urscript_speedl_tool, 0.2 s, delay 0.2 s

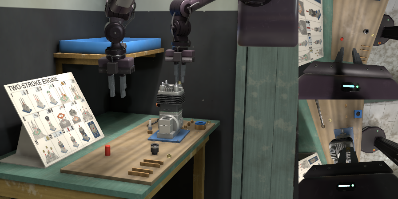R 124 236 1801, 0 100 0, 94 0 -33, 12. L -105 242 1484, 3 99 10, 96 0 -30, 26. Base. Camera 475, 0 17 98, 100 0 0

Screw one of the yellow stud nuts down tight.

speedl(in_tool([0.000, 0.000, 0.000, 0.00, 0.00, 2.01]), a=5) # right
rq_move(255) # right
speedl(in_tool([0.000, 0.000, 0.000, 0.00, 0.00, 0.00]), a=5) # left
rq_move(194) # left
set_base([0.000, 0.000, 0.00])
